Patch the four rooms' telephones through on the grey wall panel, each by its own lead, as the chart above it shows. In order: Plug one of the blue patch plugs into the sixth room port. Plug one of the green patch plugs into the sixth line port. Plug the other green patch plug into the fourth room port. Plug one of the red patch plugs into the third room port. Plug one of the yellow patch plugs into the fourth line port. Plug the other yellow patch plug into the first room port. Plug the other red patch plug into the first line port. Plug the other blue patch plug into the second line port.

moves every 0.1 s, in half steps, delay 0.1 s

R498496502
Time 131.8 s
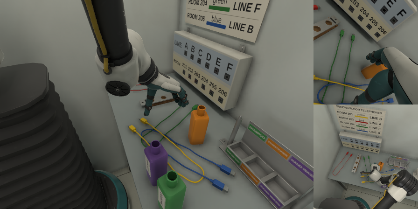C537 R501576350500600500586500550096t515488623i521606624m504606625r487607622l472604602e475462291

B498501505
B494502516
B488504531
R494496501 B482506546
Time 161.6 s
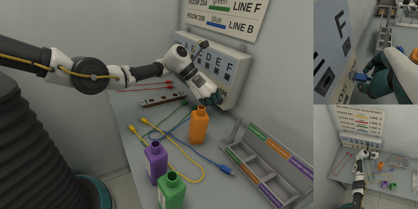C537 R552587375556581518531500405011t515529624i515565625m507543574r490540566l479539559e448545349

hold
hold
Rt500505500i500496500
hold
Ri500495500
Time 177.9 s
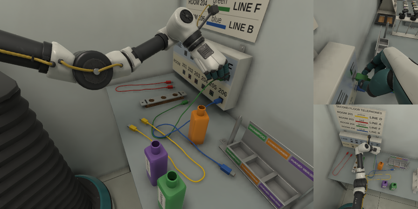C537 R553563375551583523534505406003t515534624i516558625m507545562r490543556l478541551e452542348

R507496505
R507498507
R509498509
R509498509
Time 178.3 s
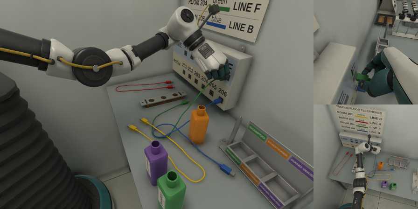C537 R553562375551583523534505406003t514534624i516559625m507545562r490543556l478541551e452540348

R511498509
hold
R511500509
R509498507
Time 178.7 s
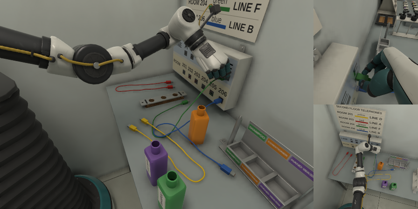C537 R554562376551583522534505406003t514534624i516559625m507545562r490543556l478541551e453539349

R509496505
R511498505
R513498506
R515498506t505529487i506470486
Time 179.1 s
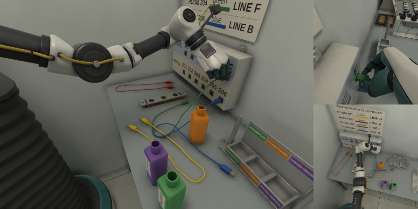C537 R554562376551583523534505406003t513535624i516559625m507545562r490543556l478541551e453538350

hold
hold
R511500505
R511500505
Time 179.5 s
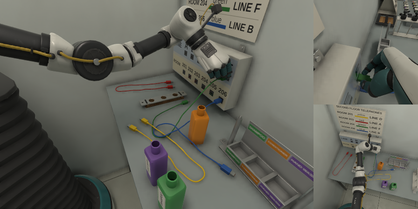C537 R555562376551583523534505406002t510535623i516559625m507545562r490543556l478541551e454537350

hold
hold
R500500502
R496500500
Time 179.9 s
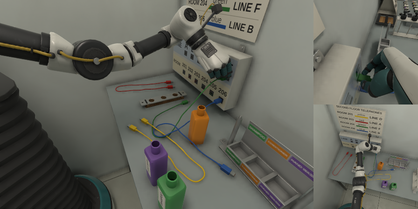C537 R555562376551583523534505406002t509535623i516559626m507545562r490543556l478541551e454537350

R494500497
R492500497
R492500497
hold
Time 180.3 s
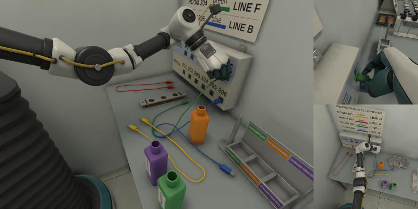C537 R554562376552582523534505406002t512534624i516559626m507545562r490543556l478541551e453540349

hold
Rt504523491i504477490
Rt501508498i501492498
Rt500499500i500501500
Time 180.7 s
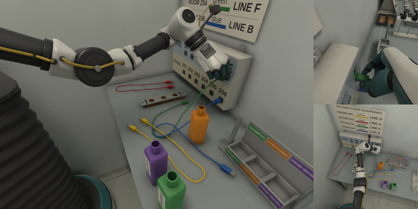C537 R554562376552582523534505406003t512534624i516559626m507545562r490543556l478541551e453540348

Rt500497500i499503500
Rt500495500i499505500
Rt501491500i499510499m500499505r500498503l500499501
Rt502492500i499508499m500499504r500497504l501498505
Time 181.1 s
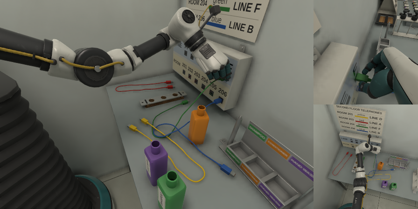C537 R554563375551583523534505406011t512528624i515564626m507545563r490543557l478541551e452540348

Rt503496500m500499508r500498506l500499504
Ri500501500m500500504l500499503
Rl500500502
R494492499m500500502r500500502
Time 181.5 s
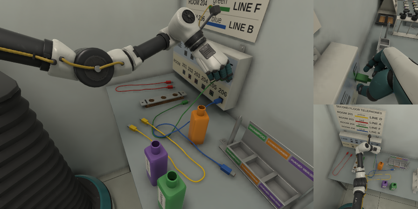C537 R554563375551583523534505406018t515524624i515570625m507544570r490540562l478540556e452540348

R483480494500502500500r500500502l501500502
R469466488m500500502r500500502
R451448486504506502500m499500502r500500502l500500502
R437440487511510507500m499500502r500500502l500500502
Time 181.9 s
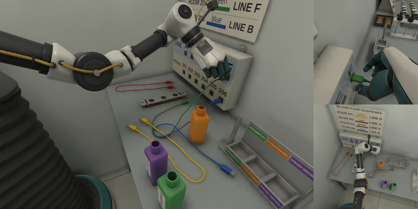C537 R548557374551583523532506405017t515524624i515569625m507544572r490540565l479539558e451544346

R442456495519512512500
R459480507524510519500m500500502
R472496517523500525500
R480498518517488528500
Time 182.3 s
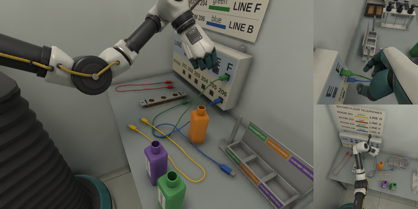C537 R540552374545584531525522406017t515524624i515569625m506543574r490540566l478539559e452544345

R486498515507478525500
R491498511502470520500
R491498509498464514500
R493496507497462510500
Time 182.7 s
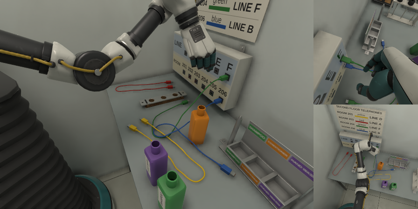C537 R536553378522588541539531413017t515524624i515569625m506543574r490540566l478539559e455541344

R493496505495462507500
R495496506493462505500
R495496506494462503500
R496496504494462501500
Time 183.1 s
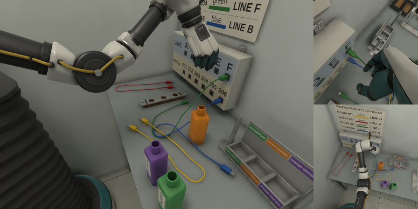C537 R535553379506591541560530426017t515524624i515569625m506543574r490540566l478539559e456541342

R494496503494462501500
R494496503494462501500
R493498505494462499500
R495496506492462497500
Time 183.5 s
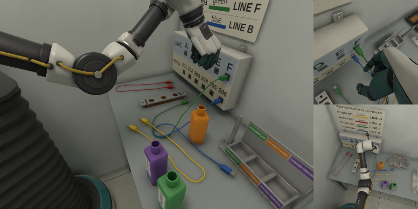C537 R534553380494593537578527444017t515524624i515569625m506543574r490540566l478539559e457541339

R494496503492462497500
R494494503494462497500
R494496503493462495500
R493496505493462495500
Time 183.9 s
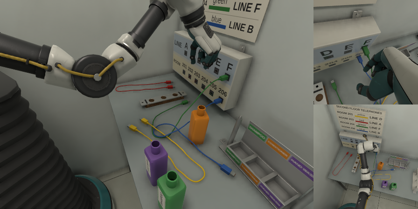C537 R533553381487595529592523467017t515524624i515569625m506543574r490540566l478539559e457542337

R493496505493464495500
R493496505493464493500
R492496503493462493500
R492496503493462493500
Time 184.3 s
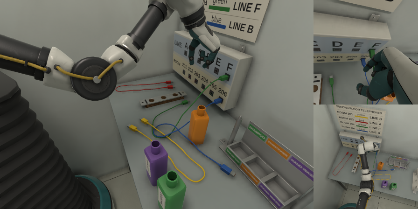C537 R532553382484597519598517492017t515524624i515569625m506543574r490540566l478539559e457543335

R492494503491464491500
R491496505491464491500
R491496505493464491500
R493496505493464491500
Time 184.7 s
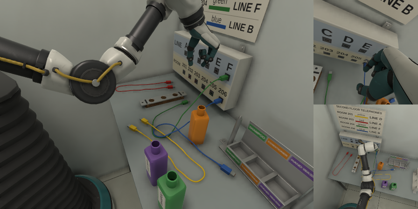C537 R532553382486598510598512515017t515524624i515569625m506543574r490540566l478539559e457543334

R494496503491464491500
R492496503491464489500
R490496503491464489500
R491496505491464489500
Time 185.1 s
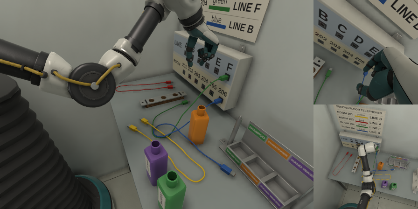C537 R531553383492600501592507539017t515524624i515569625m506543574r490540566l478539559e457544332

R491496505491464489500
R492496503491466487500
R492496503491466487500
R490496503489464487500
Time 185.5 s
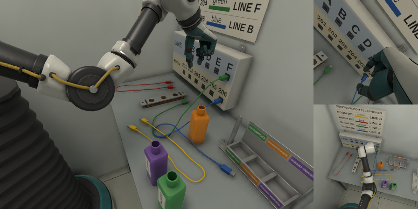C537 R530553383503600492577503564017t515524624i515569625m506543574r490540566l478539559e457546329

R490498503489464487500
R491498505491466487500
R491498505491466487500
R492498503489466487500
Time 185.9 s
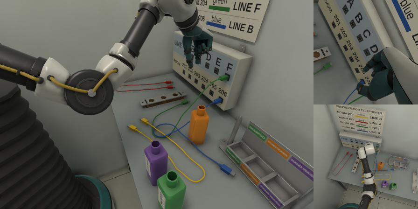C537 R529553384515598487558501581017t515524624i515569625m506543574r490540566l478539559e456547327

R492496503490466485500
R492496503490466485500
R490498503490466485500
R490498503492466485500
